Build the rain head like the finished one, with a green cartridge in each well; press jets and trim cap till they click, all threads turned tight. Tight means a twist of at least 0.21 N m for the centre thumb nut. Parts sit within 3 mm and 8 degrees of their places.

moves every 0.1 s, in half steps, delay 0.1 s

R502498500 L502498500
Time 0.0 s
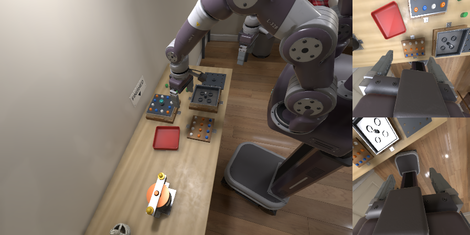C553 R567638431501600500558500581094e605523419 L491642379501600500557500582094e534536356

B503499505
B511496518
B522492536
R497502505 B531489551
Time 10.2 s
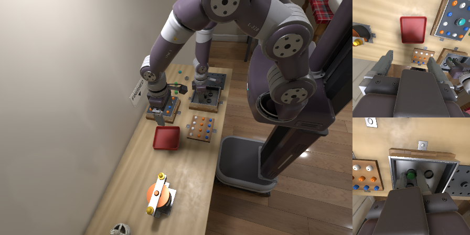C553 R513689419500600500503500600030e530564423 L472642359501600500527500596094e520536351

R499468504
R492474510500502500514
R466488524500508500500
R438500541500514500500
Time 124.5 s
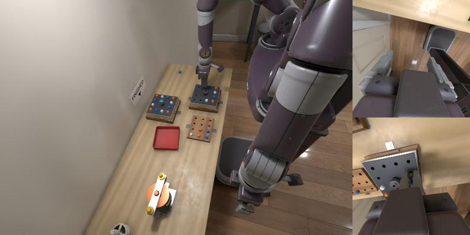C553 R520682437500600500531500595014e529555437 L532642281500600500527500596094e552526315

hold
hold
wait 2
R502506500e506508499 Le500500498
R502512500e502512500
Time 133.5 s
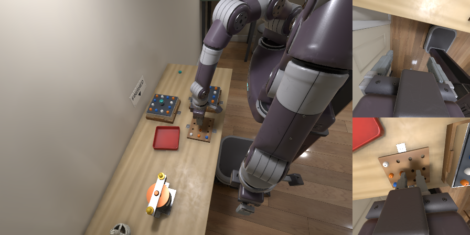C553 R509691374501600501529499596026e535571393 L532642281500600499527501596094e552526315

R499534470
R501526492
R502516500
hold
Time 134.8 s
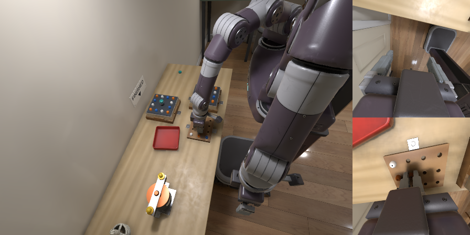C553 R509697370500600500529500596014e535576390 L532642281500600500527500596094e552526315

R503450530
R504444558
R504452584
R505466601e483452556 Le500500500
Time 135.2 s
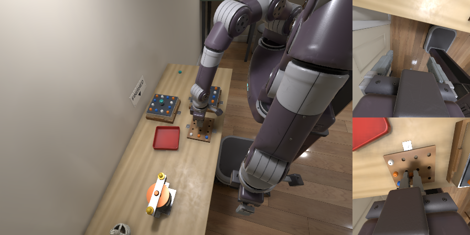C553 R509686378499600499529501596014e535565398 L532642281500600500527500596094e552526315

R506474606
R507476608
R507476608502502500500
R506476606
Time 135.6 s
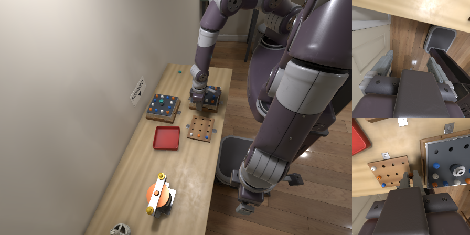C553 R510680401500600499529501596014e532556413 L532642281500600500527500596094e552526315

R506476606
R507478608
R509482608
R508490602
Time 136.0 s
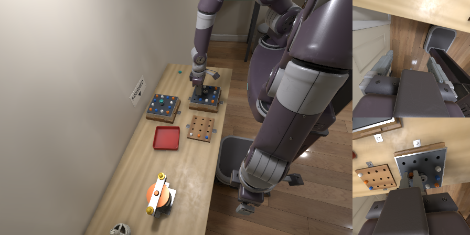C553 R511676423500600499530501595014e532551429 L532642281500600500527500596094e552526315

R504510583502502500500
R504530556
R503534530
R504528511
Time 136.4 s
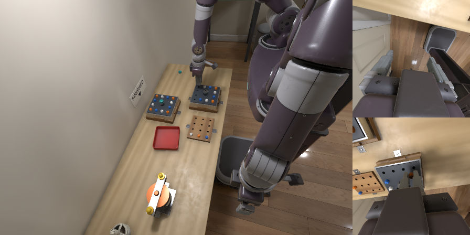C553 R512679438500600499531501595014e530555439 L532642282500600500527500596094e552526314

R503514504
R502504502
hold
hold
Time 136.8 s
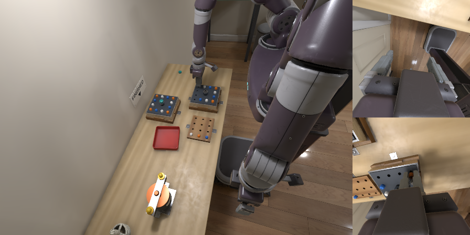C553 R512682439500600500531500595014e529557439 L532642281500600500527500596094e552526314

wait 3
R500504502
R500510502
R500512500
R500512500
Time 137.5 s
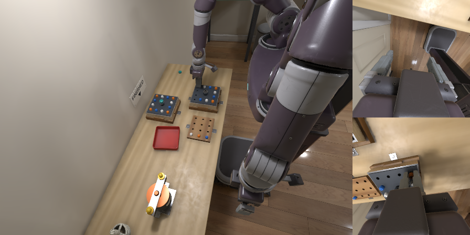C553 R512684439500600500531500595014e529558439 L532642281500600500527500596094e552526315

hold
hold
hold
R502498502500500500513
hold
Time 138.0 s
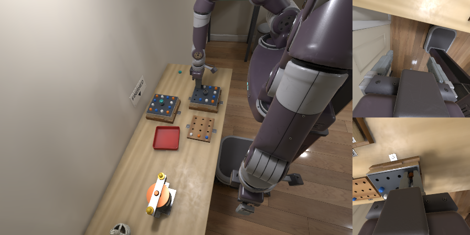C553 R512685439500600500531500595014e528559439 L532642281500600500527500596094e552526315

R502500502
hold
R502496502
R502482500
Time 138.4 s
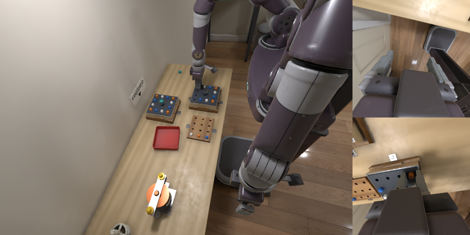C553 R512685439500600500531500595027e528559439 L532642281500600500527500596094e552526315

R503468493
R503456473
R505456448
R505474422
